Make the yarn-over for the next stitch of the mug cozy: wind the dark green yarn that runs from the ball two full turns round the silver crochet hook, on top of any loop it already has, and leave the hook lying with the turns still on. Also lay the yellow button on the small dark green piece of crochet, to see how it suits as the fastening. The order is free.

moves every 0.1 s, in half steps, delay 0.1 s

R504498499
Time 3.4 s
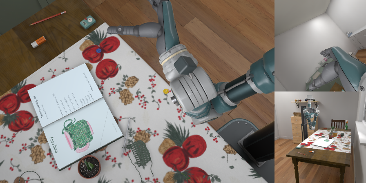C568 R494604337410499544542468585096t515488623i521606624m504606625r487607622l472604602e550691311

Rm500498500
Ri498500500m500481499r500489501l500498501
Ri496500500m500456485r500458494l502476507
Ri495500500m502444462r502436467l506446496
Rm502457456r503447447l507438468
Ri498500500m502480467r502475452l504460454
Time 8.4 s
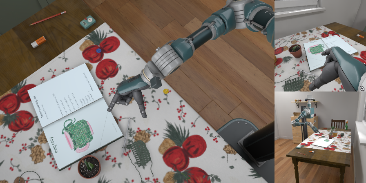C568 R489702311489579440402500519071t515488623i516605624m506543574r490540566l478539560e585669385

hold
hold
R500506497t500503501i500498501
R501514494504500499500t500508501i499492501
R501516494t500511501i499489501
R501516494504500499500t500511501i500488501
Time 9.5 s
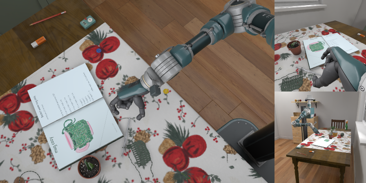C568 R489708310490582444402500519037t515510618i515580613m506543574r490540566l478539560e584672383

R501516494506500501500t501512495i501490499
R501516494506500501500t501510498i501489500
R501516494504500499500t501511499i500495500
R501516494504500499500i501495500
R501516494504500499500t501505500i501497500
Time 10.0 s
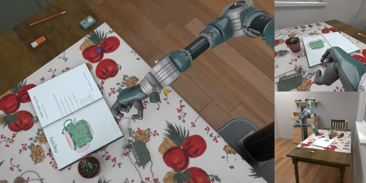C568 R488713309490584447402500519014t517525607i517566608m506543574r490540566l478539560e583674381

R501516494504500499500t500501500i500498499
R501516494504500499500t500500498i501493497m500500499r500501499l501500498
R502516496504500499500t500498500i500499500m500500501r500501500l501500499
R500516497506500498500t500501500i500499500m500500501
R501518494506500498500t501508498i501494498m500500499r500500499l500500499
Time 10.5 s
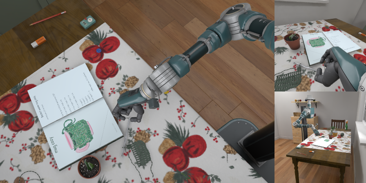C568 R488718308491587451402500518007t517529605i518560607m506543573r490540565l479539559e582676379

R500516493504500499500t500501500i500501500m500501500r500500501l500500501
R501516494504500499500t500502499i500498499r500499500l500500501
R502516496504500499500t500498502i499504502m500500501r500500501l500500501
R502516496504500499500
R501516494504500499500e493502497
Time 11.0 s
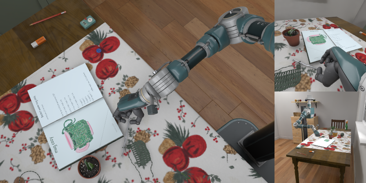C568 R488722307492589455402500518004t517532605i518560607m506544574r490540566l479539560e581678377

R501516494504500499500
R499514496504500499500
R502510496503500500500
hold
hold
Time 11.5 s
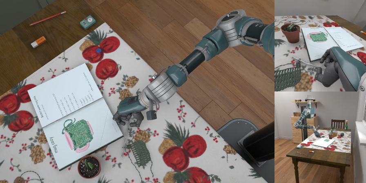C568 R488727306492590458402500518005t518532607i518562608m506543574r490540566l478539560e580680375

hold
hold
hold
R501498502
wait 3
R502502499
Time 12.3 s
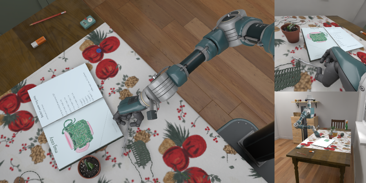C568 R488727307492590458402500518005t518532607i518562608m506543574r490540566l478539560e580680375

R502506499
R502508499
R502508499
R502508499
R502508499
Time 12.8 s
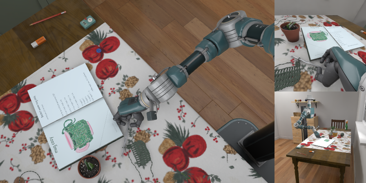C568 R488728307492590458402500518005t518532607i518562608m506543574r490540566l478539560e580680375

R502510499
R502510499
R503508500
R503508500
R503510500
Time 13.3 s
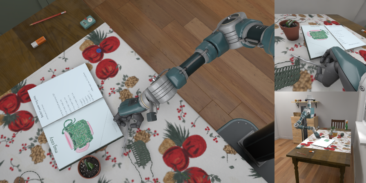C568 R488731307492590458402500518005t518532607i518562608m506543574r490540566l478539560e581681374

R502508499
R502498499
hold
hold
hold
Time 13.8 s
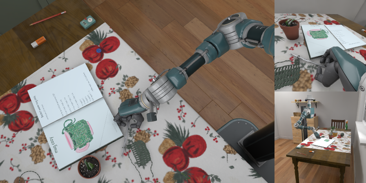C568 R488732307492590458402500518006t518532607i518562608m506543574r490540566l478539560e581681374

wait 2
Rt499503500i500497500
Rt500505500i501495500
Ri501495500
Ri501495500
Ri500495500
Rt500501500i501495500
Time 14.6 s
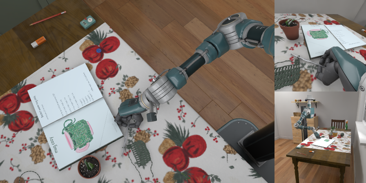C568 R488732307492590458402500518000t518536607i519557608m506543574r490540566l478539560e581681374

Rt500502500i501495499
R502500499t499503499i500497499
R502502499t500501499
Rt500504498i500496498m500500499r500500499l501500499
Rt501506497i502493496m500500497r500500497l501500497
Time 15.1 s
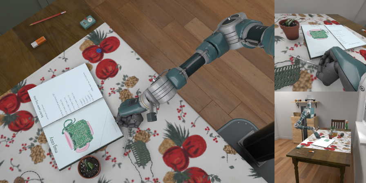C568 R488732307492590458402500518000t517538607i519553608m506543574r490540566l478539560e581682374

Rt501506497
R502502499m500500497r500500497
Rt500507497m500500497r500500497l501500497
R502502499m500500497
Rm500500497r500500497
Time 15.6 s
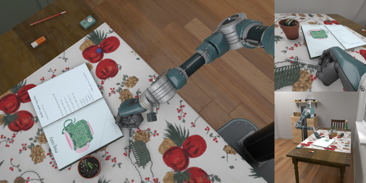C568 R488732307492590458402500518000t518537606i522552609m506543570r490540562l479539557e581682374

Rm500500497r500500497l500500498
Rt501507496i499492495m500500497l500500498
R500496497497502500500t501510495i500490494m500500497r500501497
R501486492494506502500m500500497l500501498
R500482483492506503500i502490493m500501498
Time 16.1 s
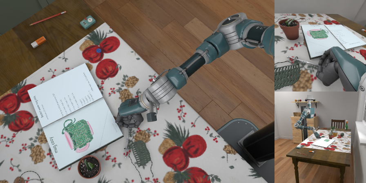C568 R488732307492590458402500519000t517538606i519552609m506543565r490540558l479539553e581682373

R500484476494506502500r500501499
R498490470496506501500
R497494465m500501499r499501499l500501499
R497496465498504501500
R496496464496506501500
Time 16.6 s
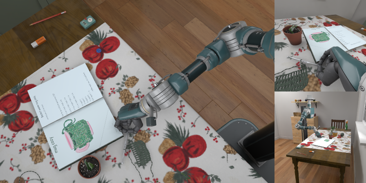C568 R487729300489588454403500524000t518538606i520552609m506544563r490541557l479540551e582686368

R496498461496506501500t500506497i500493495r500502499l500501500
R497498462498506501500t500504498i500495496
R500498473m500500501r500501500
hold
Ri501494496
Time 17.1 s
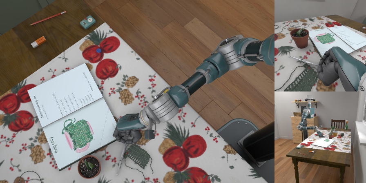C568 R486728291486587452404500529000t517538606i519553609m506545563r490543556l478542551e581692359

hold
Rt501505497
R507502500503498500500
R513506498506496498500
R517506493506494498500i502493496m500500499
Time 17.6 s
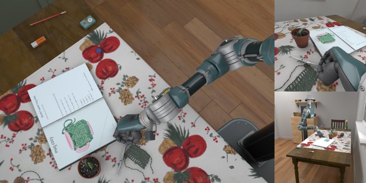C568 R486729291487588454404500528000t518538606i519553609m506545563r490543556l478542551e581692359

R513504488506496498500t501506497
R509502481504498499500
R504500475
R502500472500498500500t500505498i499494496
R499500471i499495496m500500501
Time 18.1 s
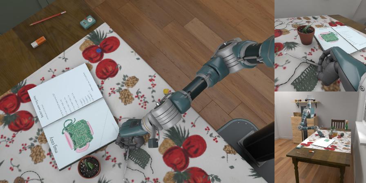C568 R489730286489589456403500525000t518538606i521552609m506545562r490543556l478542551e580693357

R498498470500498500500
R500498470500498500500e485504486
R500498480
R501500492
hold
